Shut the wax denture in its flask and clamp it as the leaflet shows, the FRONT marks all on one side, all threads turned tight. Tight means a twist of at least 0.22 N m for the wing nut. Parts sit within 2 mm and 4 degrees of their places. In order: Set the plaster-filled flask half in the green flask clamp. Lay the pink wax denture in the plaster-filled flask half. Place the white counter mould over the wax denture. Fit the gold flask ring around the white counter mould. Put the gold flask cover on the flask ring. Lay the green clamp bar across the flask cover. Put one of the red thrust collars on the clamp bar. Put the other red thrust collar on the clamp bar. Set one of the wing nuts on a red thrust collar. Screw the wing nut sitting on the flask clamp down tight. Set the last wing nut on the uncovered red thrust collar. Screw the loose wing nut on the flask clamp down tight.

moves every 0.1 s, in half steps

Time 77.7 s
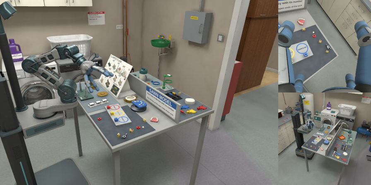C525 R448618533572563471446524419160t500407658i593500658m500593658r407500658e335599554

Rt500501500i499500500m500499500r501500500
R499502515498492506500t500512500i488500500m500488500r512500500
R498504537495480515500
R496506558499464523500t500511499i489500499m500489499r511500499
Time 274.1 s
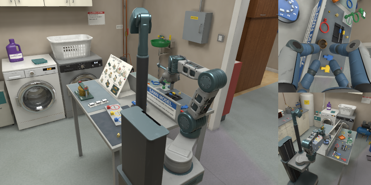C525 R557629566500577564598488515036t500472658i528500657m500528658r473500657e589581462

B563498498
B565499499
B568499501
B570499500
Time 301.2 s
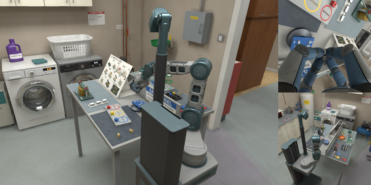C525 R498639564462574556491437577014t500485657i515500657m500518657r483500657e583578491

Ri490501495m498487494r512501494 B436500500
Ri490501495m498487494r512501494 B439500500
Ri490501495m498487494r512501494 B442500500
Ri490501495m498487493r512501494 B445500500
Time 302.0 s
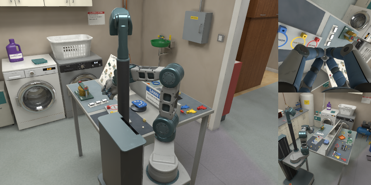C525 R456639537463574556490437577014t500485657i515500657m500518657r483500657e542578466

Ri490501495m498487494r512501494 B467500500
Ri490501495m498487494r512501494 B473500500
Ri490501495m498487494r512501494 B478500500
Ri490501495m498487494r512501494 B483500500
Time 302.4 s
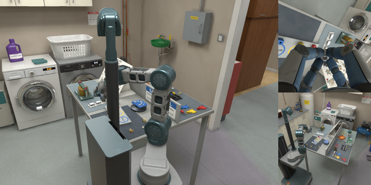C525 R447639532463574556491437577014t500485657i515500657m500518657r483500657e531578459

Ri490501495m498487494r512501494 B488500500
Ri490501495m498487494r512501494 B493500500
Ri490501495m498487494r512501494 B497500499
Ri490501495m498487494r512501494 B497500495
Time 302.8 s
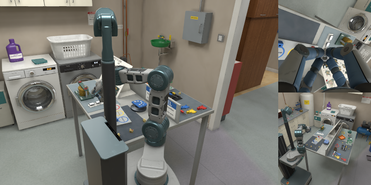C525 R445639530463574556491437577014t500485657i515500657m500518657r483500657e528578457

Ri490501495m498487494r512501494 B494500489
Ri490502495m498487494r512501494 B490500481
Ri490502495m498487494r512501494 B487500474
R502500500i490502495m498487494r512501494 B484500467
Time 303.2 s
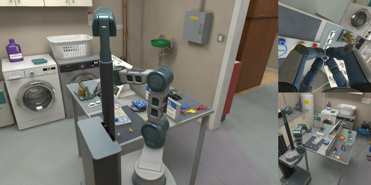C525 R448639531466574558496437577014t500485657i515500657m500518657r483500657e527578454

Ri490502495m498487493r512501494 B480500460
Ri490502495m498487493r512502494 B477501454
Ri490502495m498487494r512502494 B474501448
Ri490502495m498487494r512501494 B471501444
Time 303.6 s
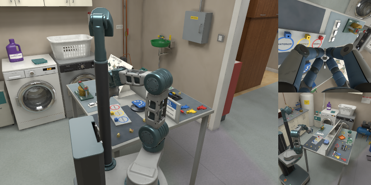C525 R457640534475574562507437577014t500485657i515500657m500518657r483500657e525578446

Ri490502495m498487494r512501494 B469502439
R500498500i490502495m498487494r512502494 B466502433
Ri490502495m498487494r512502494 B464502429
R500500500i490502495m498487494r512502494 B462503426
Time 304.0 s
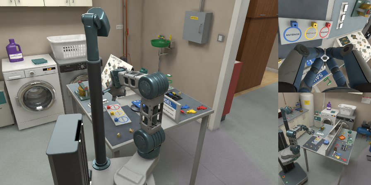C525 R470639535488574566522437574014t500485657i515500657m500518657r483500657e519578436

Ri490502495m498487494r512502494 B461503422
R502500500i490502495m498487494r512502494 B459503421
Ri490502495m498487494r512502494 B458503420
Ri490502495m498487494r512502494 B457504417
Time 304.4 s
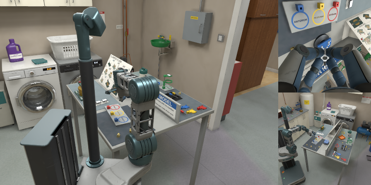C525 R486639533504574567539437567014t500485657i515500657m500518657r483500657e509578425

Ri490502495m498487494r512502494 B457504416
Ri490502495m498487494r512502494 B457504417
Ri490502495m498487493r512502494 B457504418
Ri490502495m498487493r512502494 B457504418
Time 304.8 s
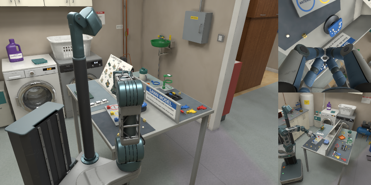C525 R501639526522574564555437554014t500485657i515500657m500518657r483500657e496578416

Ri490502495m498487494r512502494 B457504420
Ri490502495m498487494r512502494 B458504422
Ri490502495m498487494r512502494 B460504425
Ri490502495m498487494r512502494 B461503428
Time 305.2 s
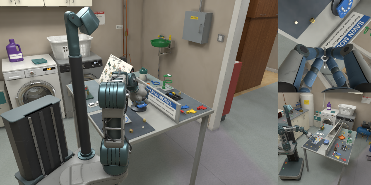C525 R514639517536574557567437539014t500485657i515500657m500518657r483500657e482578411

Ri490502495m498487494r512502494 B463503431
Ri490502495m498487494r512502494 B465503433
Ri490502495m498487494r512502494 B467503437
Ri490502495m498487494r512502494 B470503444
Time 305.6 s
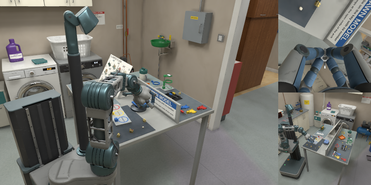C525 R522639507547574548573437525014t500485657i515500657m500518657r483500657e469578410

Ri490502495m498487494r512502494 B472502449
R500500500i490502495m498487494r512502494 B475502455
Ri490502495m498487494r512502494 B478502459
Ri490502495m498487494r512502494 B481502465
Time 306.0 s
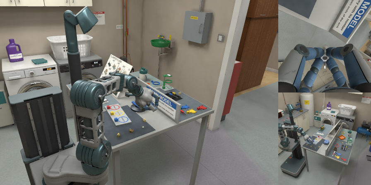C525 R526639499554574541576437514014t500485657i515500657m500518657r483500657e459578411

Ri490502495m498487494r512502494 B484502471
R498500501i490502495m498487493r512502494 B488501478
Ri490502495m498487493r512502494 B492501484
Ri490502495m498487494r512502494 B495501490
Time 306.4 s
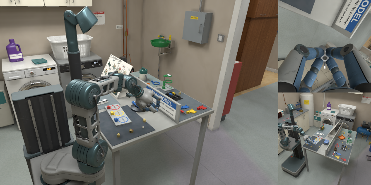C525 R527640497556574538577437510014t500485657i515500657m500518657r483500657e455578412

Ri490502495m498487494r512502494
Ri490502495m498487494r512502494
Ri490502495m498487494r512502494
Rt499506497i490502495m498487494r512502494
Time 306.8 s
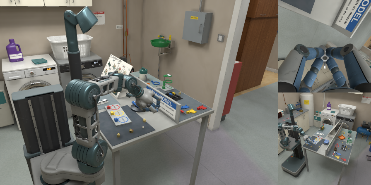C525 R528640496556574537577437509014t500485657i515500657m500518657r483500657e454578412

Ri490502495m498487494r512502494
Ri490502495m498487494r512502494
Ri491502495m498487494r512502494
Ri491502495m498487494r512502494
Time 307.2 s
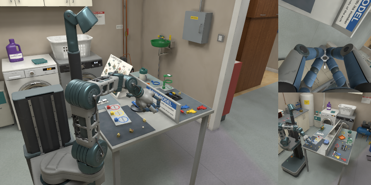C525 R528640496556574537577437509014t500485657i516500657m500518657r483500657e454578412

Ri491502495m498487494r512502494
Ri490502495m498487493r512502494
Ri490502496m498487494r512502494
Ri491502496m498487494r512502494 B499500500
Ri490502495m498487494r512502494 B496500500
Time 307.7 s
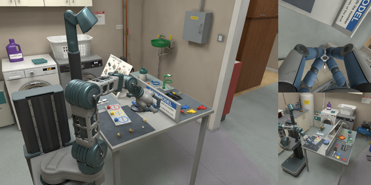C525 R528640496556574537577437509014t500485657i516500657m500518657r483500657e454578412

Ri490502495m498487494r512502494 B491500501
Ri490502495m498487494r512502494 B486500502
Ri491502495m497487494r512502494 B481500505
Ri491502495m497487494r512502494 B476500506
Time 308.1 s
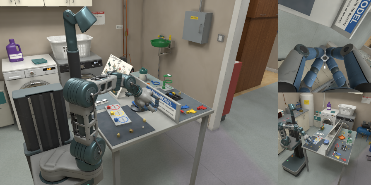C525 R526640498556574537577437508014t500485657i516500657m500518657r483500657e451578417

Ri491502495m497487494r512502494 B472499507
Ri491502495m497487493r512502494 B467499508
Ri491502496m497487494r512502494 B463499508
Ri491502496m497487494r512502494 B459499506
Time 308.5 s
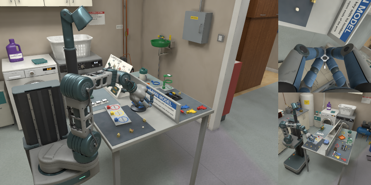C525 R518640512556574537577437508014t500485657i516500657m500518657r483500657e444578429

Ri491502496m497487494r512502494 B455499506
Ri490502495m497487494r512502494 B451499506
Ri490502495m497487494r512502494 B448498505
Ri490502495m497487494r512502494 B445498505
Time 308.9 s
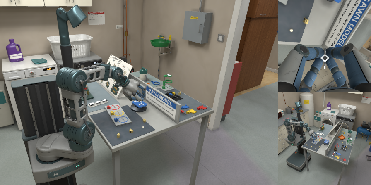C525 R506640531556574537577437509014t500485657i516500657m500518657r483500657e433578447

Ri490502495m497487493r512502494 B441498502
Ri490502495m497487493r512502494 B438499500
Ri490502495m497487493r512502494 B436499499
Ri491502495m497487494r512502494 B434499500
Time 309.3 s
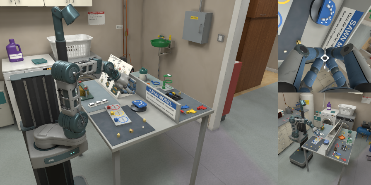C525 R491640554556574538577437510014t500485657i516500657m500518657r483500657e419578470

Ri491502495m497488494r512502494 B431499500
Ri491502495m497488494r512502494 B429499500
Ri491502496m497487494r512502494 B428499499
Ri491502496m497487494r512502494 B427499499
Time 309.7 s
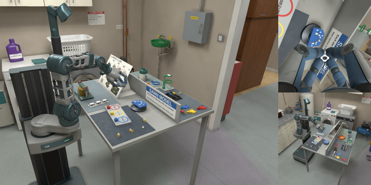C525 R474640581556574538577437510014t500485657i516500657m500518657r483500657e402578497

Ri491502496m497487494r512502494 B427499499
Ri491502496m497487494r512502494 B426499499
Ri490502496m497487494r512502494 B426499498
Ri490502496m497487494r512502494 B426500498
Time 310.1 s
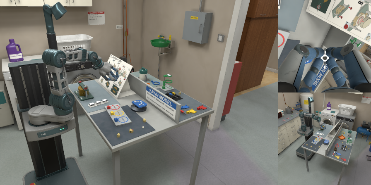C525 R459640605556574538577437510014t500485657i516500657m500518657r483500657e384578524

Ri491502495m497487494r512502494 B426500499
Ri491502495m497487494r512502494 B427500500
Rt499507497i491502495m497487494r512502494 B428500501
Rt499507497i491502496m497487494r512502494 B430500501
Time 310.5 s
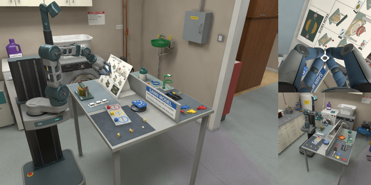C525 R441640633556574538577437510014t500485657i516500657m500518657r483500657e367578551

Rt499507497i491502496m497487494r512502494 B431500501
Ri491502496m497487494r512502494 B433500501
Ri490502495m497487494r512502494 B436500501
Ri490502495m497487494r512502494 B439500501
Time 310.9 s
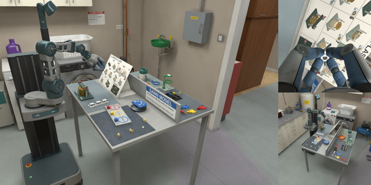C525 R423640661556574538577437510014t500485657i516500657m500518657r483500657e351578576

Ri490502495m497487493r512502494 B441500500
Ri490502495m497487493r512502494 B444500500
Ri491502495m497487493r512502494 B447500501
Ri491502495m497487494r512502494 B451500501
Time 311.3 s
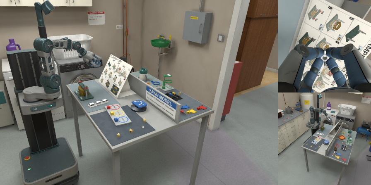C525 R409640682556574538577437510014t500485657i516500657m500518657r483500657e337578597

Rt499507496i491502495m497487494r512502494 B455500501
Rt499507496i491502495m497488494r512502494 B459500500
Ri491502496m497487494r512502494 B463500500
Ri491502496m497487494r512502494 B467500500
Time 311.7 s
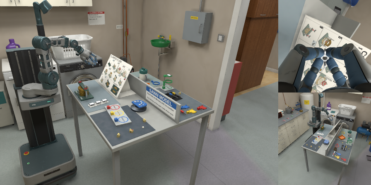C525 R399640698555574538577437511014t500485657i516500657m500518657r483500657e327578613

Ri491502496m497487494r512502494 B471500501
Ri491502495m497487494r512502494 B476500501
Rt499506497i491502495m497487493r512502494 B481500500
Rt499506497i491502495m497487493r512502494 B486500500
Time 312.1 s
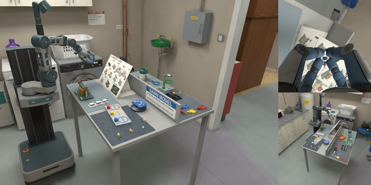C525 R393640707555574538577437511014t500485657i516500657m500518657r483500657e321578622

Rt499506497i491502496m497487494r512502494 B491500500
Ri491502496m497487494r512502494 B495500501
Ri491502496m497487494r512502494
Ri491502496m497487494r512502494
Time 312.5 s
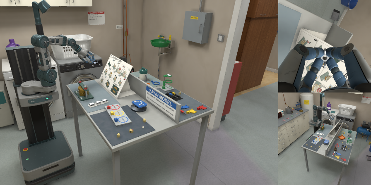C525 R392640709555574538577437511014t500485657i516500657m500518657r483500657e320578624

Ri491502496m497487494r512502494
Ri491502496m497487494r512502494
Ri491502495m497487493r512502494
Ri491502495m497487493r512502494
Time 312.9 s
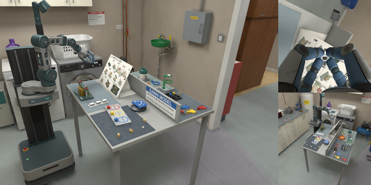C525 R392640709555574538577437511014t500485657i516500657m500518657r483500657e320578624

Ri491502495m497487493r512502494
Ri491502496m497487494r512502494
Ri491502496m497487494r512502494
Ri491502496m497487494r512502494
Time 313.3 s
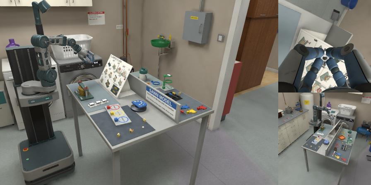C525 R392640709555574538577437511014t500485657i516500657m500518657r483500657e320578624

R499500496500500502500i491502496m497487494r512502494
R493504476496502507500i491502496m497487494r512502494
R487508450491502512500i491502496m497487494r512502494
R481512424489504514500i491502496m497487494r512502494
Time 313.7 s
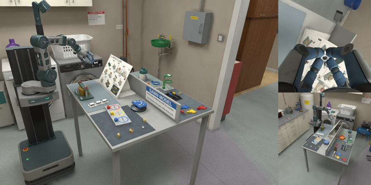C525 R390641704552577536580441512014t500485657i516500657m500518657r483500657e319578621

R478516411487506511500i491502495m497487493r512502493
R475518404487506513500i491502495m497487493r512502494
R475520404485506519500i491502495m497487493r512502494
R477520404482504533500i491502496m497487494r511502495
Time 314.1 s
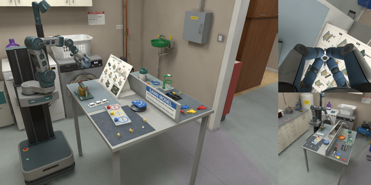C525 R385644685545585526586450514014t500485657i516500657m500518657r483500657e314579611

R479520405477504544500i491502496m497487494r511502495
R479520405476504548500i491502496m497487494r512502494
R479524405477504546500i491502496m497487494r512502494
R479528405476506540500i491502496m497487494r512502494
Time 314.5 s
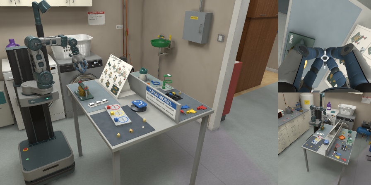C525 R379649664517598511597482516014t500485657i516500657m500518657r483500657e314579611

R481532415480506532500i491502496m497487494r512502494
R487536443487504522500i491502495m497487493r512502494
R493536470491502510500i491502495m497487493r512502494
R498524489i491502495m497487493r512502494
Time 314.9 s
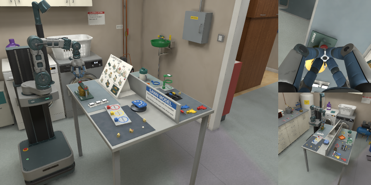C525 R376657651500600500599500515014t500485657i516500657m500518657r483500657e317578612

Ri491502496m497487494r512502494
Ri491502496m497487494r512502494
Ri491502496m497487494r512502494
R500500500i491502496m497487494r512502494
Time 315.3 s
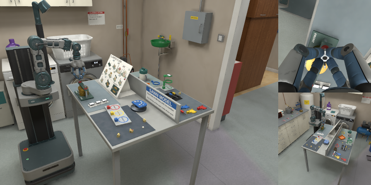C525 R376658651500600500599500515014t500485657i516500657m500518657r483500657e317578612

Ri491502496m497487494r512502494
R500502498501500502500i491502496m497487494r512502494
R500508500i491502495m497487493r512502494
R500514500500500500500i491502495m497487493r512502494
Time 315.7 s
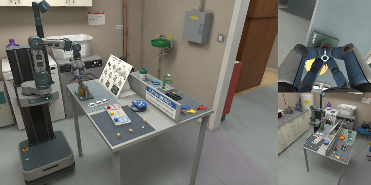C525 R376659651499600500599501514014t500485657i516500657m500518657r483500657e317578612

R498512500i491502495m497487493r512502494
R498506500i491502496m497487494r512502494
Ri491502496m497487494r512502494
Ri491502496m497487494r512502494
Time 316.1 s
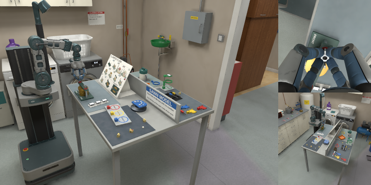C525 R376660651500600500599500515014t500485657i516500657m500518657r483500657e317578612

Ri491502496m497487494r512502494
Ri491502495m497487494r512502494
Ri491502495m497487494r512502494
R500500498i491502495m497487494r512502494
Ri491502496m497487494r512502494
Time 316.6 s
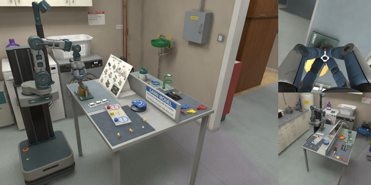C525 R376660651500600500599500515014t500485657i516500657m500518657r483500657e317578612

Ri491502496m497487494r512502494
R499498498i491502496m497487494r512502494
Ri490502496m498487494r512502494
Ri490502495m498487493r512502494
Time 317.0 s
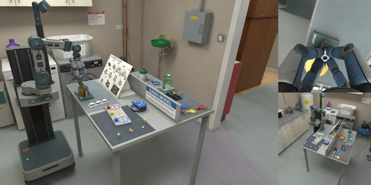C525 R376660651500600500599500515014t500485657i516500657m500518657r483500657e317578612

Ri490502495m498487493r512502494
R500506498i490502495m498487493r512502494
R499510498i490502495m498487494r512502494
R499512498i490502495m498487494r512502494
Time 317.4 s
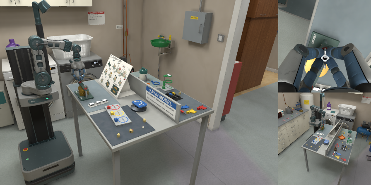C525 R376661651500600500599500515014t500485657i516500657m500518657r483500657e317578612

R499510498i490502495m498487494r512502494
R500506498i490502495m498487494r512502494
R499502498500510500500i490502495m498487493r511502494
R499502498500552500500i490502495m498487493r511502494
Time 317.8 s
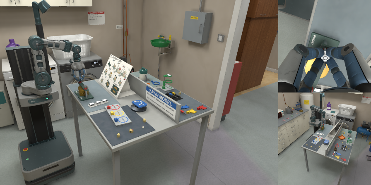C525 R376662651500600500600500508014t500486657i516500657m500519657r484500656e318578612

R500502498500592500500i490502495m498487493r511502494
R500502500500612502500i489502495m498487494r510502495
R500502498500606500500t500504499i493501497m499491496r507501497
R500502498500566500500t500501500i498500499m500497499r502500499
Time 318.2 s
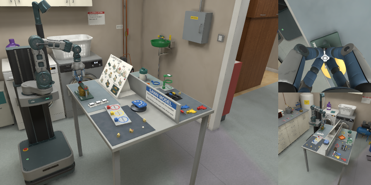C525 R376662651500600500580500440014t500485657i516500657m500519657r484500656e317578614

R499500498500526500500t500499500i501500500m500502500r499500500
Rt500497500i503500500m500504500r497500500
Rt500494500i505500500m500505500r495500500
Rt500479499i519500499m500518500r482500500
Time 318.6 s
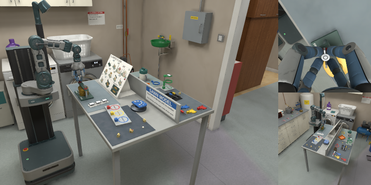C525 R376662651500600500577500436021t500482657i520500657m500522657r481500656e317578614

Rt500474500i531500499m500527501r472500501
Rt500477500i524500500m500521500r477500501
Ri513500500
Ri503500500
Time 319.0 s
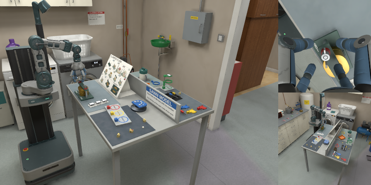C525 R376662651500600500577500436073t500454657i546500657m500546657r455500658e317578614

Rr498500500
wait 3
R485496511
R471494520
R457494506500496500500
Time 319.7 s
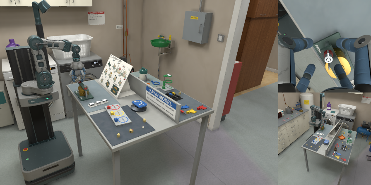C525 R373662653500600500577500436074t500454657i546500657m500546657r454500658e315578613

R453498489500492500500
R450500492500492500500
R450500511500492502500
R464500533500492502500
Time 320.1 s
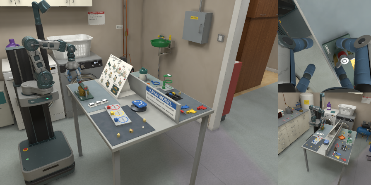C525 R363662653500600500581500441077t500454657i546500657m500549658r454500658e309579608

R483500545500490502500m500496500
R507500547500490500500m500495500
R527500541502490500500m500494500
R542500522502492500500
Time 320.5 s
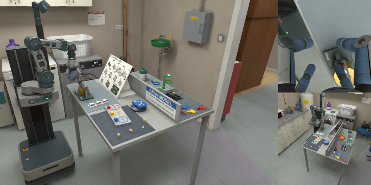C525 R363662662500600500584500446073t500454657i546500657m500545658r454500658e313579613

R549502501500492500500
R545502476500490500500
R532502458500490500500m500504500
R510500447500492500500m500505500
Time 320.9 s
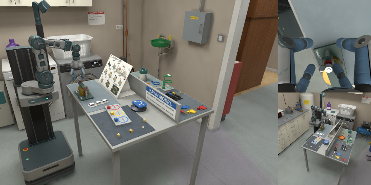C525 R371662660499600500587500451068t500454657i546500657m500541657r454500658e317578616

R488500446500492498500m500506500
R467500455500492498500m500506501
R454500471500492500500
R448500496500492502500
